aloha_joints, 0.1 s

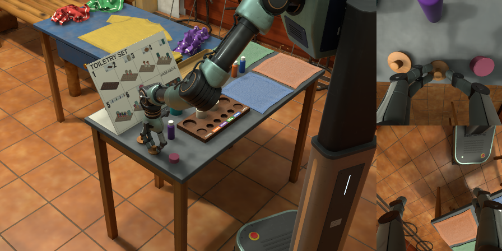R joints -38 79 125 59 -66 -52, 293 -398 205, 0 0 -100, 0 100 0, 126, tips 0 -75 146, 12 74 147, -12 74 147. L joints -19 44 79 47 -64 17, 293 521 29, 0 0 -100, -90 -43 0, 25, tips 0 21 145, 12 -20 146, -12 -20 146. Torso joints 862. Base. Camera -974 910 1117, 74 -31 -60, -38 -93 1
[-0.324, 0.763, 1.378, 0.822, -1.110, 0.292, 0.19, 0.000, 0.021, 0.145, 0.012, -0.020, 0.146, -0.012, -0.020, 0.146, -0.655, 1.371, 2.182, 1.021, -1.150, -0.908, 1.00, 0.000, -0.075, 0.146, 0.012, 0.074, 0.147, -0.012, 0.074, 0.147, 0.862, 0.000, 0.000, 0.000]

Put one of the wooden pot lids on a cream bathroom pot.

[-0.325, 0.763, 1.379, 0.822, -1.110, 0.292, 0.14, 0.000, 0.017, 0.145, 0.012, -0.016, 0.146, -0.012, -0.016, 0.146, -0.655, 1.372, 2.182, 1.021, -1.150, -0.908, 1.00, 0.000, -0.075, 0.146, 0.012, 0.074, 0.147, -0.012, 0.074, 0.147, 0.862, 0.000, 0.000, 0.000]
